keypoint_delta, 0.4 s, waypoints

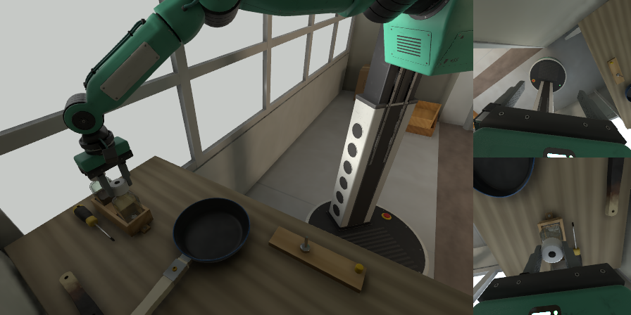R -333 397 465, 0 100 1, -61 1 -79, 41. L 651 82 427, 0 100 0, -98 0 -19, 110. Base. Camera 542, -3 57 82, 100 6 0

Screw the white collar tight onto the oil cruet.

R500501501511500452483498547 L500500500500500500500500500 B500500500
